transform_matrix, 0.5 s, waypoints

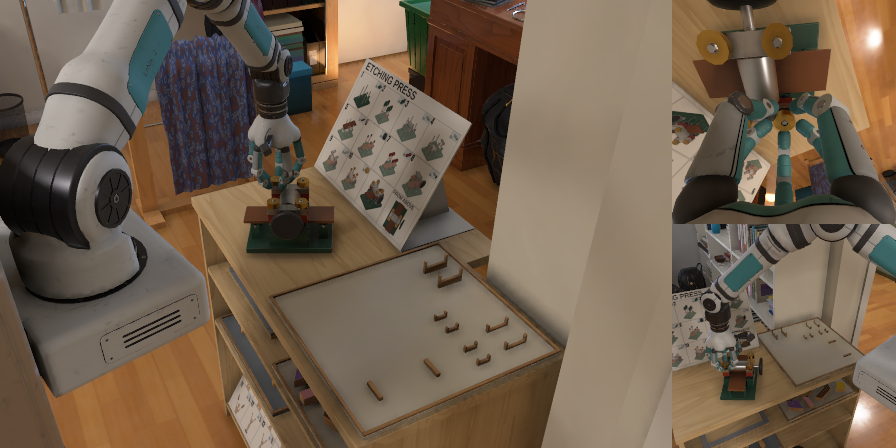R 580 347 125, 0 0 -100, 15 99 0, 32, tips 0 -24 146, 23 -7 147, 14 20 147, -14 20 146, -23 -7 147. Base. Camera -127 -704 842, 53 64 -55, 77 -64 -1
matrix: -0.989 0.149 -0.003 0.580 0.149 0.989 -0.002 0.347 0.003 -0.002 -1.000 0.125; gripper: 0.032; thumb: 0.000 -0.024 0.146; index: 0.023 -0.007 0.147; middle: 0.014 0.020 0.147; ring: -0.014 0.020 0.146; little: -0.023 -0.007 0.147
base: 0.000 0.000 0.000

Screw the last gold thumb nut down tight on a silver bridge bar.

matrix: -0.627 -0.779 0.001 0.579 -0.779 0.627 0.002 0.347 -0.002 0.000 -1.000 0.125; gripper: 0.033; index: 0.022 -0.007 0.147; middle: 0.014 0.019 0.146; ring: -0.014 0.020 0.147
base: 0.000 0.000 -0.001
